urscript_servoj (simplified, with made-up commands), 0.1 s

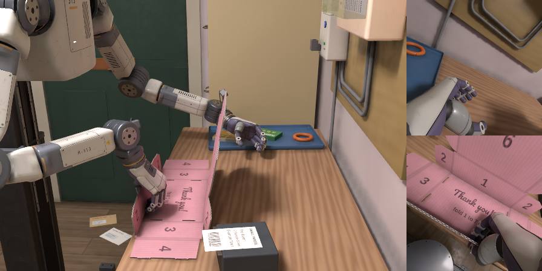R joints -4 37 -45 121 16 -71 55, 297 -106 792, -34 20 -92, 94 8 -33, 1, tips 16 42 121, 20 56 124, 4 59 124, -12 59 120, -28 58 110. L joints 12 30 -17 64 116 -39 -16, 583 235 832, 15 -92 -36, -98 -18 6, 54, tips 15 -12 124, 21 -81 125, 4 -81 126, -12 -82 121, -27 -84 109. Torso joints 796. Base. Camera 565 -1085 1331, -10 94 -34, 99 10 -2
right: servoj([-0.0685, 0.6398, -0.7794, 2.1166, 0.2726, -1.2364, 0.9560])
right: rq_move(253)
right: set_thumb([0.016, 0.042, 0.121])
right: set_index([0.020, 0.056, 0.124])
right: set_middle([0.004, 0.059, 0.124])
right: set_ring([-0.012, 0.059, 0.120])
right: set_little([-0.028, 0.058, 0.110])
left: servoj([0.2160, 0.5237, -0.2911, 1.1165, 2.0218, -0.6806, -0.2728])
left: rq_move(112)
left: set_thumb([0.015, -0.012, 0.124])
left: set_index([0.021, -0.081, 0.125])
left: set_middle([0.004, -0.081, 0.126])
left: set_ring([-0.012, -0.082, 0.121])
left: set_little([-0.027, -0.084, 0.109])
set_torso([0.796])
set_base([0.000, 0.000, 0.0000])

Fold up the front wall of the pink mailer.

right: servoj([-0.0667, 0.6333, -0.7847, 2.0909, 0.2782, -1.2301, 0.9498])
right: rq_move(255)
right: set_thumb([0.020, 0.067, 0.107])
right: set_index([0.020, 0.042, 0.118])
right: set_middle([0.004, 0.053, 0.121])
right: set_ring([-0.012, 0.057, 0.120])
left: servoj([0.2198, 0.5231, -0.2929, 1.1134, 2.0206, -0.6809, -0.2709])
left: set_thumb([0.015, -0.013, 0.124])
left: set_little([-0.028, -0.084, 0.109])
set_torso([0.795])
set_base([0.000, 0.000, 0.0002])
